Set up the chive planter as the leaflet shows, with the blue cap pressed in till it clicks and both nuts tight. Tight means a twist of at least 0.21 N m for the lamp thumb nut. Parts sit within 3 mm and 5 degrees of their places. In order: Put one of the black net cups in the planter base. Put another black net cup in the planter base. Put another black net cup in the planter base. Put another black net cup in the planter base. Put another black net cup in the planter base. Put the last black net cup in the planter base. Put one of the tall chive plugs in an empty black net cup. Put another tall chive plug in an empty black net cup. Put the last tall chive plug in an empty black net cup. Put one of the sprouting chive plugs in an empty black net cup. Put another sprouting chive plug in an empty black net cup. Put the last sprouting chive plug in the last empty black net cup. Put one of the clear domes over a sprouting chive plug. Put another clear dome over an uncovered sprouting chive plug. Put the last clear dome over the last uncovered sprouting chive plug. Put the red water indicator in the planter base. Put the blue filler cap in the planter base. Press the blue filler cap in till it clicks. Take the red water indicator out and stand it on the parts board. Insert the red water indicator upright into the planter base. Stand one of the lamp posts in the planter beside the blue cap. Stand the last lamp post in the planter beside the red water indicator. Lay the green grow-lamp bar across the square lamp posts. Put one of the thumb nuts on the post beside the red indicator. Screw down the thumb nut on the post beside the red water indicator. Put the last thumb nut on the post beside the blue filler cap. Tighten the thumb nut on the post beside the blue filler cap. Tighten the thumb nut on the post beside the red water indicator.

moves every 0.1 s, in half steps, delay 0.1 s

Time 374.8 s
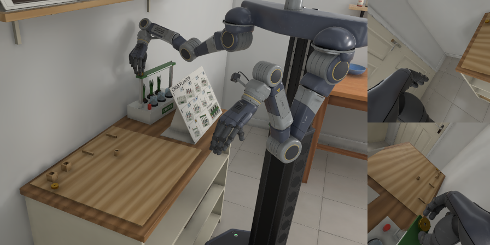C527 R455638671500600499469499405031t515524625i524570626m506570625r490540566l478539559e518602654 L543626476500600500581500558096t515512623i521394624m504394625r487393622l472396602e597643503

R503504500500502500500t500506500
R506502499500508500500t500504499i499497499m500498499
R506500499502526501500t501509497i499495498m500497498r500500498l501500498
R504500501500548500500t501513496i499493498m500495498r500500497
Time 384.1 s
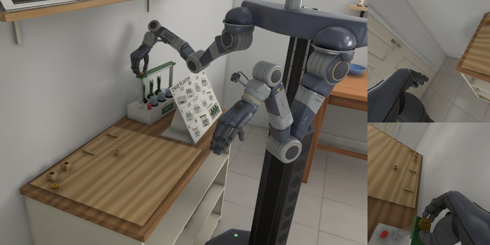C527 R455639671500600500431500428023t515526624i524564626m506563625r490540566l479539560e528616651 L543626476500600500581500558096t515512623i521394624m504394625r487393622l472396602e597643503

R504498501500546500500t503531489i498486495m499488494l501500497
R504498501500562500500t504528489r500500497
R504498498500572500500t505528489i498485495m499486494r500500497l501501498e530546472
R504498498500574500500l501501498
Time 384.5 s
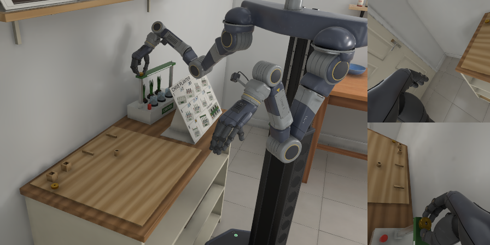C527 R455639671500600500409500459018t514530624i524564625m506562625r490540562l479539557e533625646 L543626476500600500581500558096t515512623i521394624m504394625r487393622l472396602e597643503

R503498500500574500500r500500497l500500498
R501498498500568500500r500500497l500500498
R501498498500558500500
R501498498500554500500t508528489r500501498l500501498
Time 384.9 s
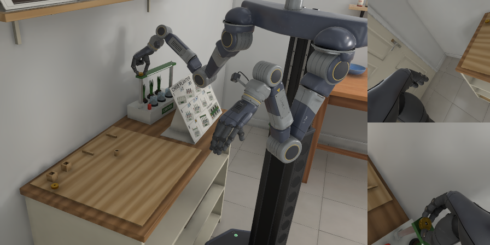C527 R455639671500600500401500511018t512530624i525563625m506563625r490540559l479540554e536632639 L543626476500600500581500558096t515512623i521394624m504394625r487393622l472396602e597643503

R503498500500552500500
R503498500500532500500
Rt510528489r499501499l500501499
hold
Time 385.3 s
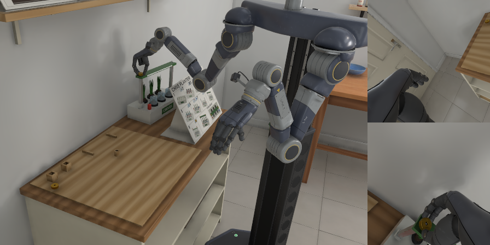C527 R455639671499600500408500539018t510530624i525562625m506563625r490541558l479541552e536634636 L543626476500600500581500558096t515512623i521394624m504394625r487393622l472396602e597643503

Rt512528489m499485493r500501499l500501499
hold
R503498500500504500500t512528489r500501499
R503498500500508500500
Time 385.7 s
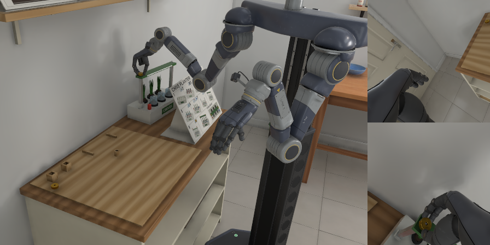C527 R455639671500600500408500540018t511530624i525562625m506563625r490542556l478542551e535634636 L543626476500600500581500558096t515512623i521394624m504394625r487393622l472396602e597643503

R503498500500526500500
R503498500500546500500t512529488r500501499
R503498500500556500500
R503498500500552500500e486498492
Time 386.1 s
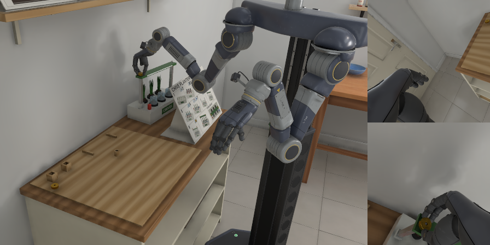C527 R455639671500600500423500564018t511530624i525562625m506563625r490543556l478542551e534635633 L543626476500600500581500558096t515512623i521394624m504394625r487393622l472396602e597643503

R503498500500532500500t514529488i496486495
hold
R501496498500504500500
hold
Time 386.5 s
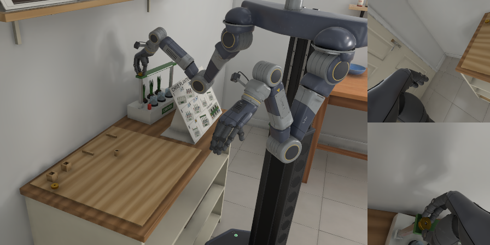C527 R455639671500600499433500574017t510530623i524563625m505562625r490543556l478542551e533634633 L543626476500600500581500558096t515512623i521394624m504394625r487393622l472396602e597643503

Rt516529488i497484494m500487494
R501496498503502500500
R501498498501514498500
R501496498500524500500t517529488
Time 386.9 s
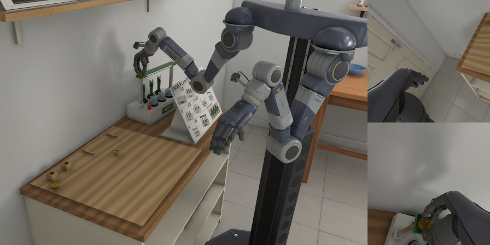C527 R455639671500600500436500577017t511530623i525563625m505561625r490543556l478542551e532634632 L543626476500600500581500558096t515512623i521394624m504394625r487393622l472396602e597643503

R501498498500518500500
R501498498500508500500
hold
Rt507528488
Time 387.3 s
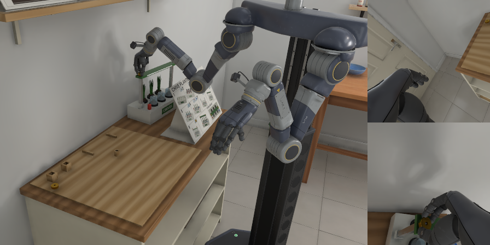C527 R455639671500600500442500582017t520530624i525562625m505561625r490543556l478542551e531634632 L543626476500600500581500558096t515512623i521394624m504394625r487393622l472396602e597643503

Rt505521493i497488496m501490496
R503496500t502507498i499496499m500497499
Rt500499500i500501500m500501500
R503494500t500498500i500502500m500502500
R503490500t501497500i500504500m500503500
R503476500t501496500i500504500m500504500
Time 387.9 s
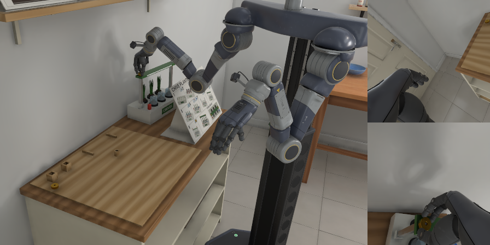C527 R455638671500600500443500582023t520527624i526565625m505564625r490543556l478542551e531634632 L543626476500600500581500558096t515512623i521394624m504394625r487393622l472396602e597643503

R504464498t498492500i499508500m500509500r500498504l501498502
R499466487500496500500t496494500m501507500r500499503l500499503
R493476473500490500500i498504500r500498507l501498506
R486484451500482500500m501501500r500499504l500499504
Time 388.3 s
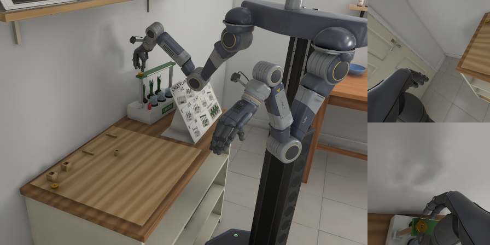C527 R454632668500600500440500580037t517520624i525572625m505572625r490541560l478540554e528631633 L543626476500600500581500558096t515512623i521394624m504394625r487393622l472396602e597643503

R477488432500478500500t499500500
R476496427500476500500t499500500r500500502l500500502e493500490
R478504431499476502500e497502490
R484512447499482502500r500500502
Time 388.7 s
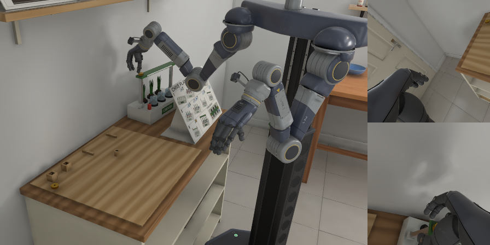C527 R448631653500600500427500568037t516520624i524573625m506572625r490540564l478539558e526632631 L543627476500600500581500558096t515512623i521394624m504394625r487393622l472396602e597643503

R490514466500488500500r500500502l500500501
R496508485500494500500l500500501
hold
Rr500500501
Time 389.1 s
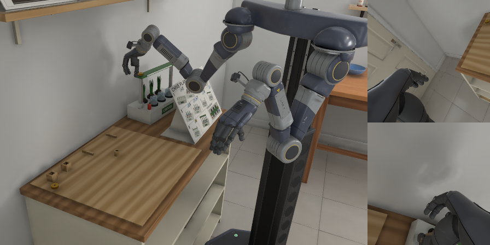C527 R446634648500600500423500564037t515520624i524573625m506572625r490540565l478539559e526633629 L543626476500600500581500558096t515512623i521394624m504394625r487393622l472396602e597643503

hold
hold
B505503500
B514508500
R502498494 B523514500
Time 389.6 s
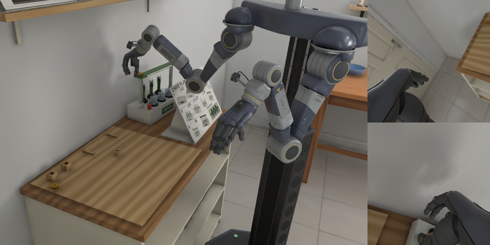C527 R446634647500600500423500564037t515520624i524573625m506572625r490540566l478540559e525633626 L543626474500600499581501558096t515512623i521394624m504394625r487393622l472396602e596643500

B532519500
B540523499
B546527499
B550529500
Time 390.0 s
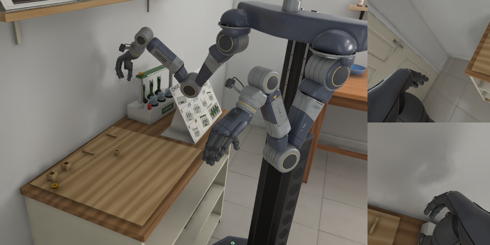C527 R438633628500600500423500564037t515520624i524573625m506572625r490540566l478540559e517633609 L534626455500600500581500558096t515512623i521394624m504394625r487393622l472396602e588643482

B553531500
B554532499
B553531499
B551529500
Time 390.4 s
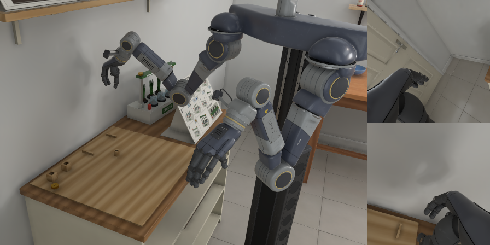C527 R426634603500600500423500564037t515520624i524573625m506572625r490540566l478540559e506633584 L522627430500600500581500558096t515512623i521394624m504394625r487393622l472396602e577643457

B546527500
B540524499
B533520499
B525514500
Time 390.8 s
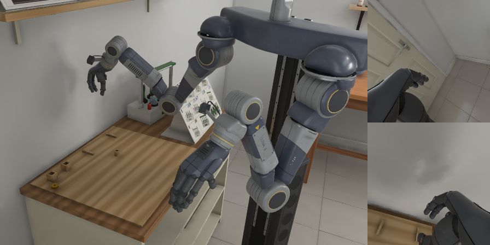C527 R418633583500600500423500564037t515520624i524573625m506572625r490540566l478540559e498633564 L514627410500600500581500558096t515512623i521394624m504394625r487393622l472396602e568643437

B515509500
B506504500
hold
hold
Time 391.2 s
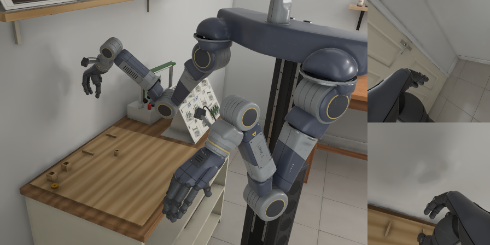C527 R416633579500600500423500564037t515520624i524573625m506572625r490540566l478540559e496633560 L512626406500600500581500558096t515512623i521394624m504394625r487393622l472396602e566643433

hold
hold
hold
hold
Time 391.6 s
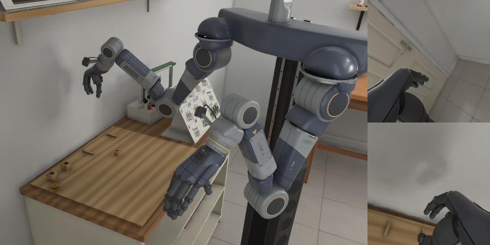C527 R416634579500600500423500564037t515520624i524573625m506572625r490540566l478540559e496633560 L512627406500600500581500558096t515512623i521394624m504394625r487393622l472396602e566643433

hold
hold
hold
R492500470500492500500
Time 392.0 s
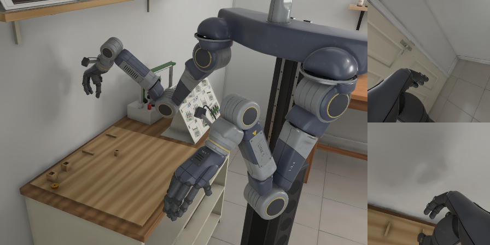C527 R416634580500600500423500564037t515520624i524573625m506572625r490540566l478540559e496633560 L512626407500600500581500558096t515512623i521394624m504394625r487393622l472396602e566643433

R477502435500484500500
R471506416500480500500
R469512409500478500500
R469520409500478500500
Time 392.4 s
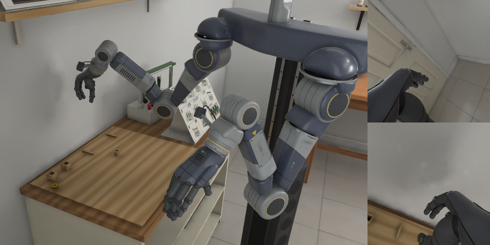C527 R410635563500600500415500552037t515520624i524573625m506572625r490540566l478540559e493633556 L512627406500600500581500558096t515512623i521394624m504394625r487393622l472396602e566643433

R471526413499478502500
R472532414499476502500e493502483
R471536416500476500500
R472542419500478500500
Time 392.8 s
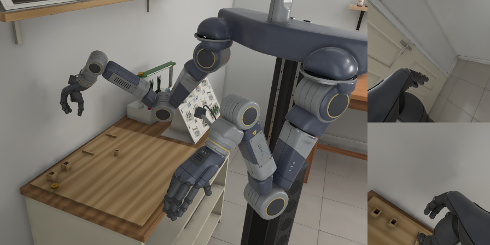C527 R402643544500600500407500537037t515520624i524573625m506572625r490540566l478540559e491633551 L512626406500600500581500558096t515512623i521394624m504394625r487393622l472396602e566643433

R473550420499478502500
R476558427499478502500
R478562431499476502500
R479568436499476502500
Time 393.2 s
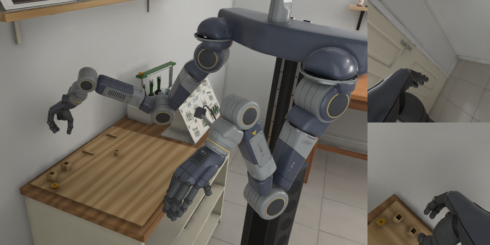C527 R396656527501600500402501520037t515520624i524573625m506572625r490540566l478540559e490634546 L512627406500600500581500558096t515512623i521394624m504394625r487393622l472396602e566643433

R482574443499478502500
R485580452500478503500
R487584459500478503500e500502493
R490588469499478502500e498500496
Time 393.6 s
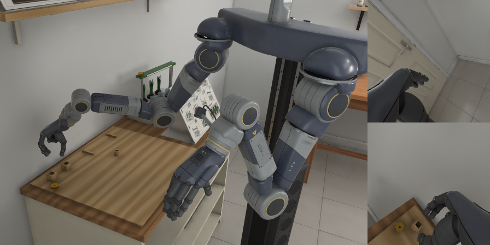C527 R392674515500600500400500502037t515520624i524573625m506572625r490540566l478540559e490635543 L512626406500600500581500558096t515512623i521394624m504394625r487393622l472396602e566643433

R493588478499478502500e497500493
R498578486499480502500
R501560496499486502500
R503532500
